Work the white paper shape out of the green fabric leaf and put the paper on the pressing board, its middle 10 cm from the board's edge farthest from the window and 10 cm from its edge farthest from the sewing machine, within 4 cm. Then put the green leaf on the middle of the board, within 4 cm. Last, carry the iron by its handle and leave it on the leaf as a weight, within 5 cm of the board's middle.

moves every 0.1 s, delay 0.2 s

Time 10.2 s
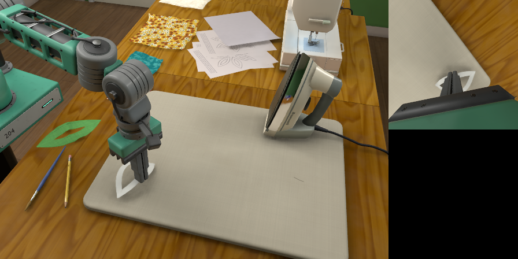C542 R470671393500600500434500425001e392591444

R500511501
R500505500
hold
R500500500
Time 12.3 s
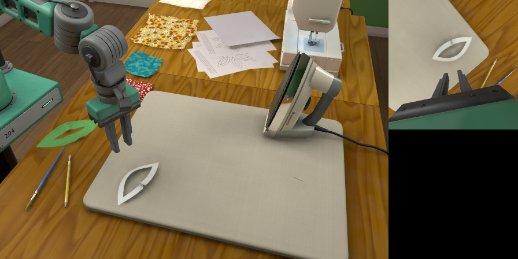C542 R452662418500600499427500432026e371569462

R468504545501505501500
R468504544501505500500
R467505544501504500497
R469510543501504501500
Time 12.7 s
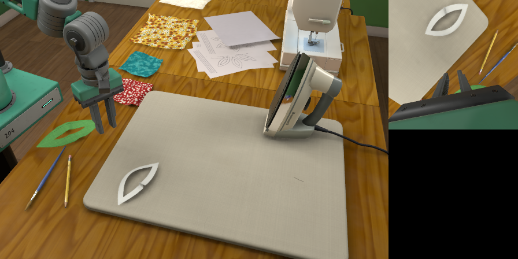C542 R440664436500600500423500437026e358563471

R471517541501504501500
R477521533
R482520524500502500500
R489515515
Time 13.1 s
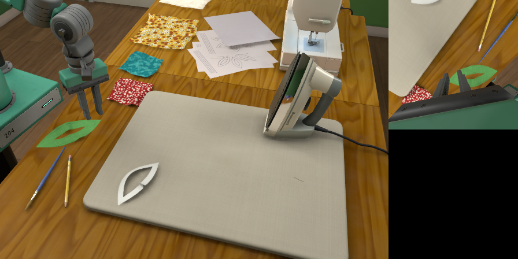C542 R428669452500600500419500441023e346561477

R493510510
hold
hold
hold
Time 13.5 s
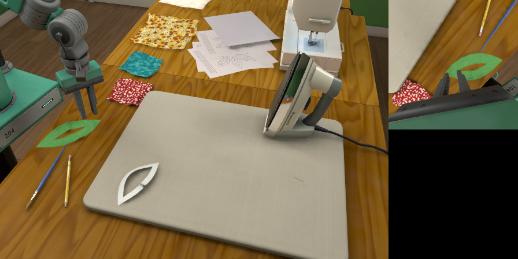C542 R423675458500600500419500442023e344561478

R500500500
hold
R500504500
R499512498501499500500
R498518498
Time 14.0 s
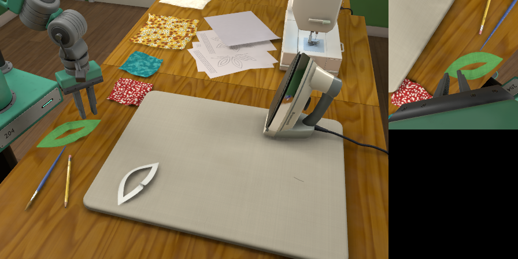C542 R423675458500600500419500442023e345561478

R498520498
R500517499
R500512500
R500506500
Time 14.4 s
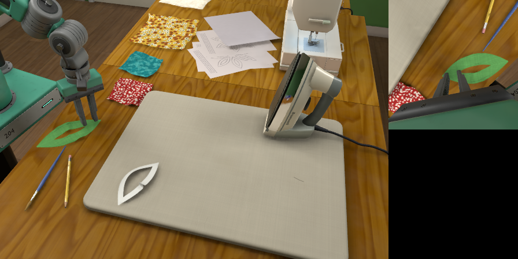C542 R423682458500600501419500441023e348562477

hold
R500502500
R499502500500500500496
hold
hold
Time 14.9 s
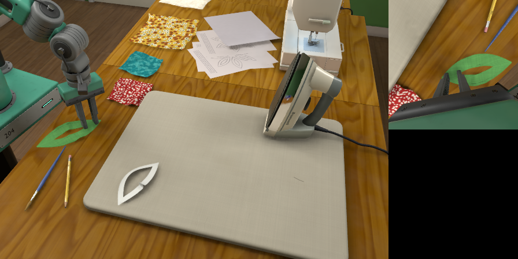C542 R423684458500600501419500441023e349562476

R500502500500500500496
R500502500500500500496
R500502500500500500496
R500502500500500500496
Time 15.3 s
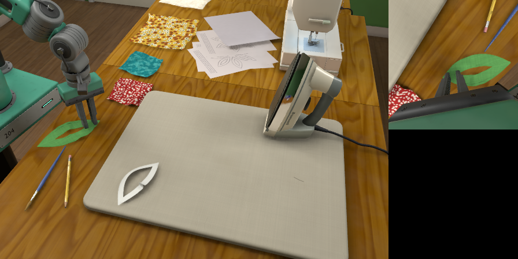C542 R423684458500600500419500441016e349562477

R500502501500500500496
R500502501500500500497
R500502500500500500497
hold
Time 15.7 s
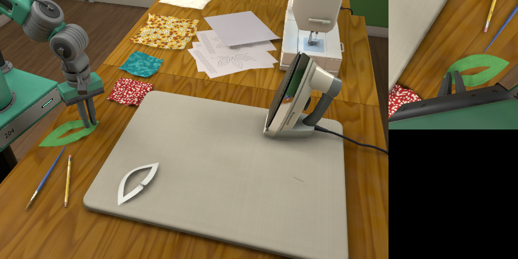C542 R423684458500600500419500441010e349562477

R499502500501500501497
hold
R500502500500500500500
hold
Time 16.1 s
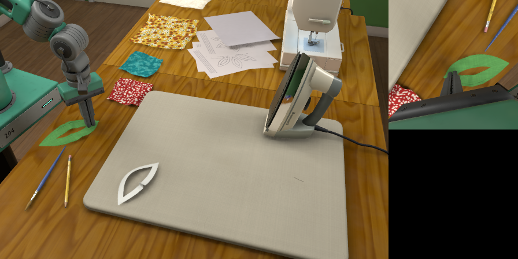C542 R423684458500600501419500441000e349562476

hold
hold
hold
hold
hold
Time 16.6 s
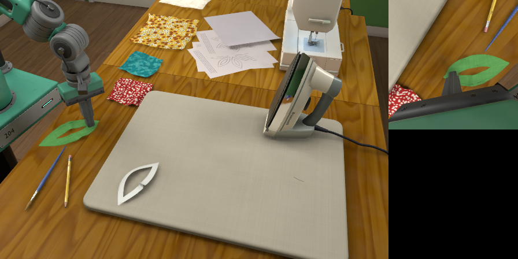C542 R423684458500600500419500441000e349562476

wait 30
R499501500
R498496499
R497489498
R495478496
R492470494
R491461493
R490457492
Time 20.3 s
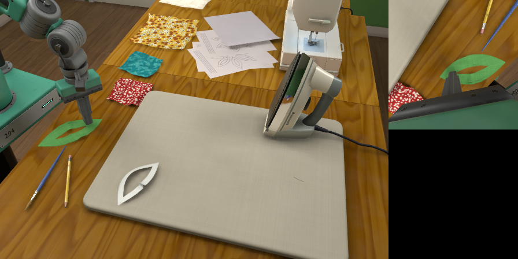C542 R421678457500600500419500441000e343561478

R491461493
R492470494
R496482496
hold
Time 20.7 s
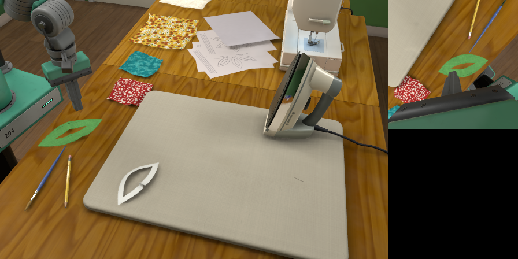C542 R417662454501600500419501441000e334560481

hold
hold
hold
R503507502500500500525
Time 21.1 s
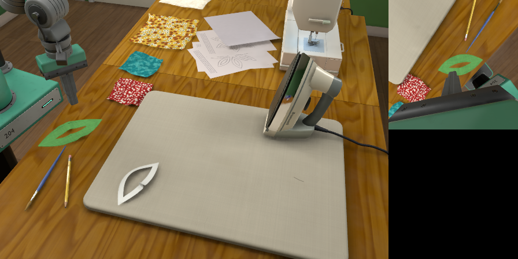C542 R417659453500600500419500441000e333560481

R505515504
R508522507
R509526507
R511530508500499500500
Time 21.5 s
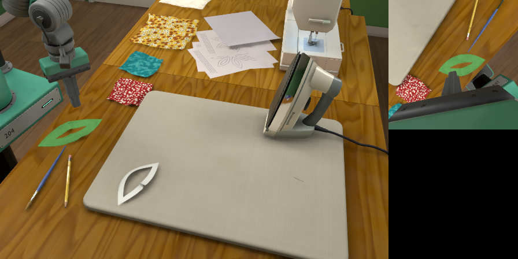C542 R418664455500600500419500441003e336560480

R511532508
R508531507
R505527505
R502522502
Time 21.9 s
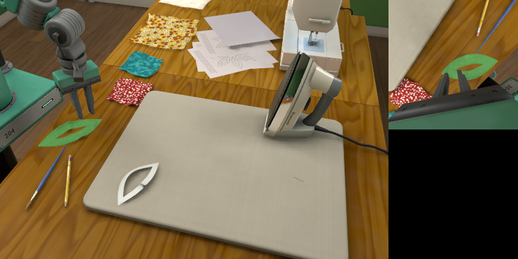C542 R423676458499600500420499440025e345561477

R501517501
R500512500
R500507500
hold
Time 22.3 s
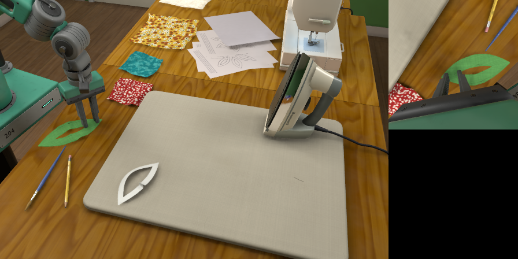C542 R423684458499600500420500440025e350562476

hold
R500504500500500500495
R499503499
R498498498
R496490497
R495478496
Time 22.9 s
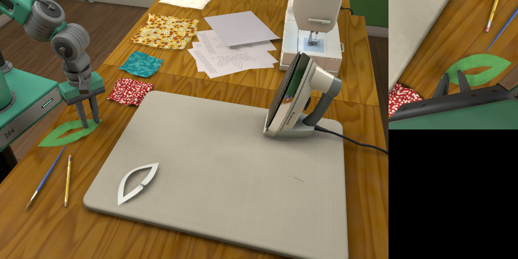C542 R423683458500600500420500440025e349562477

R493468495500500500495
R491461493
R490458492500500501495
R490460493
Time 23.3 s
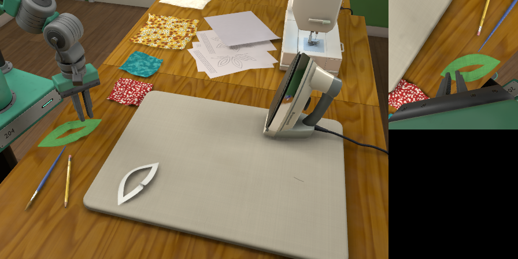C542 R420672456500600500420501440015e341561479

R492468495500500501497
R496481497
R499493498500500501497
hold
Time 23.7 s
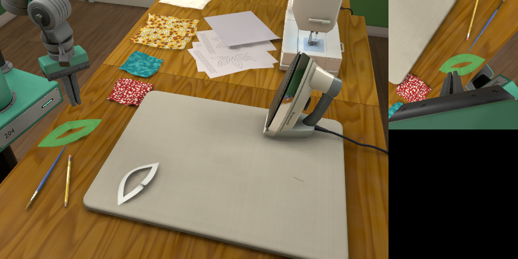C542 R417659454500600500420500440004e333560481

R500501500
hold
hold
R502507502500500500525
R505514503
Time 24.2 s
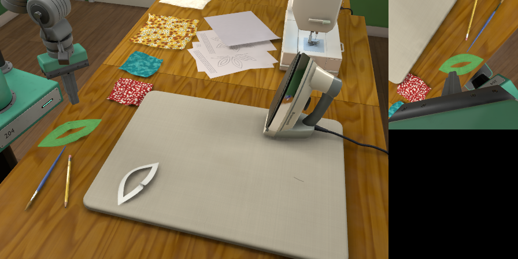C542 R417659454499600500420500440000e334560481

R507522505
R509526506
R509530508500500499500
R510532508
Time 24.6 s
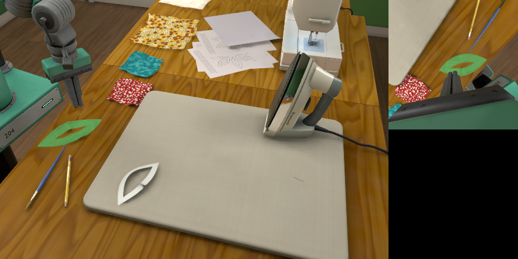C542 R419664455499600500420499441006e337560480

R508530506
R505527503
R502521501500501499500
R500517500e509500498
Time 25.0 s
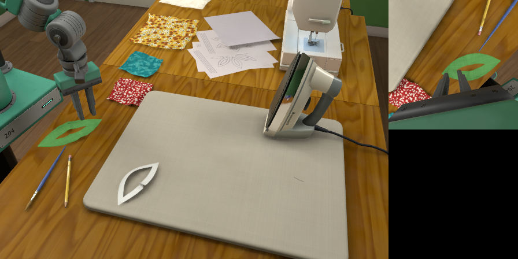C542 R423678458499600500420500440025e347562477

R500511500e507499498
R500507500e504499499
Re502500500
hold
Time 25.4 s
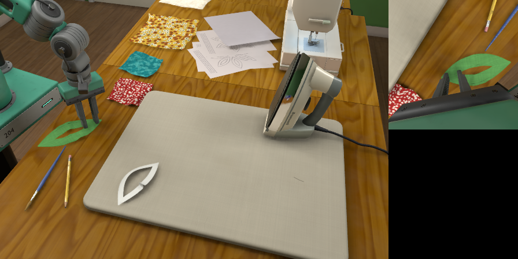C542 R423684458500600500419500441025e349561476

R500504500500500500496
hold
hold
R500504500500500500505
R500504500500500500505
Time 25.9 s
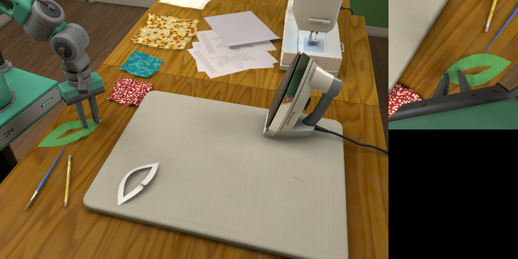C542 R423684458500600500419500441021e349561476

R500504500500500500505
R499504500500499500505
hold
R499504500500500500505
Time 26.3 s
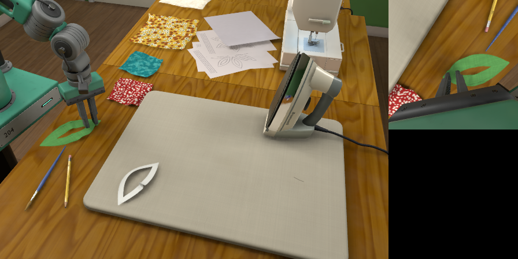C542 R423684458500600500419500441013e349561476

hold
R500504501500500500505
hold
R500504500500500500505
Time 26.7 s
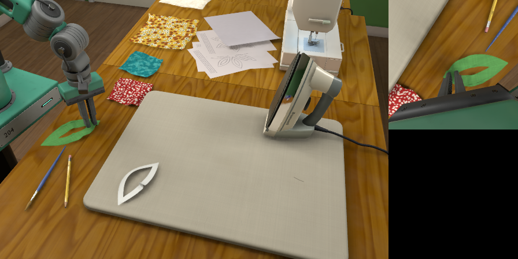C542 R423684458500600500419500441006e349561477

hold
R499504500500500501505
hold
R500504501500500500490
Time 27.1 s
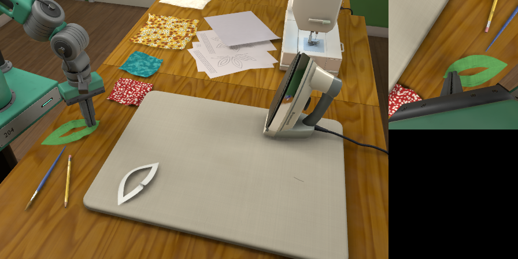C542 R423684458500600500419500441000e349561476

hold
hold
hold
hold
